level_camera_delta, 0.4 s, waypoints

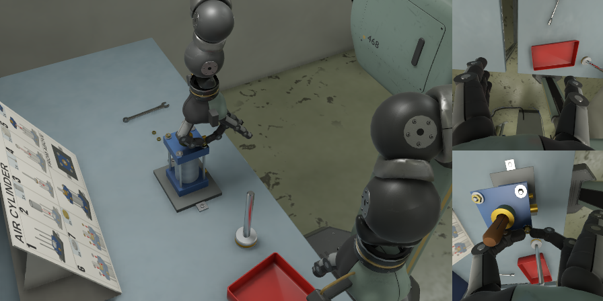R -19 840 830, 0 100 0, 91 0 42, 5, tips 0 -12 129, 23 99 132, 0 11 131, -23 99 132. L 193 656 336, 0 100 0, -47 0 88, 126, tips 0 76 145, 23 -74 147, 0 -74 147, -23 -74 147. Base. Camera 996, 3 72 69, 100 -4 0

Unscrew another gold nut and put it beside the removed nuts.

R500501500500429500495t500508496i500489508m500487492r500490507 L500500500500500500500 B500500500
